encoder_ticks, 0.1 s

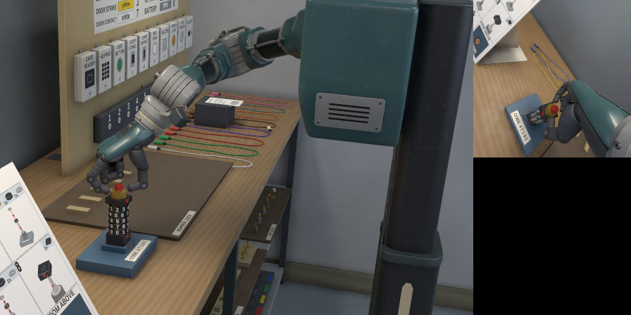R joints 66 40 -91 126 34 -67 62, 434 15 132, 0 1 -100, 86 52 1, 19, tips 14 24 106, 17 70 108, 6 45 63, -10 43 56, -22 42 51. Torso joints 755. Base. Camera 16 1088 605, 17 -93 -32, -98 -20 6
2804,2506,1018,3479,2430,1281,2757,19,14,24,106,17,70,108,6,45,63,-10,43,56,-22,42,51,755,0,0,2048

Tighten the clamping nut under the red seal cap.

2800,2501,1019,3481,2422,1265,2772,20,16,23,106,17,70,108,6,44,71,-10,41,62,-22,40,56,755,0,0,2048
